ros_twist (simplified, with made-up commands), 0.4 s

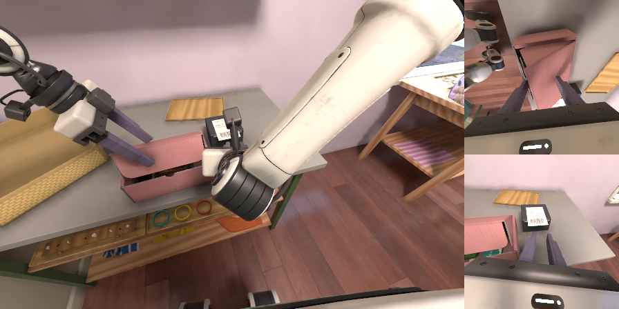R 471 -53 120, 84 -7 -54, -10 -99 -2, 27. L 468 173 141, 14 -40 -91, 97 25 4, 75. Base. Camera 149 -9 438, 68 -8 -73, -11 -99 0

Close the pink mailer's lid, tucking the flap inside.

right_twist: {linear: {x: 0.000, y: 0.000, z: 0.000}, angular: {x: 0.00, y: 0.00, z: 0.00}}
right_gripper: {position: 0.027}
left_twist: {linear: {x: -0.025, y: -0.007, z: -0.050}, angular: {x: 0.12, y: -0.47, z: -0.01}}
left_gripper: {position: 0.075}
cmd_vel: {linear: {x: 0.000, y: 0.000}, angular: {z: 0.000}}
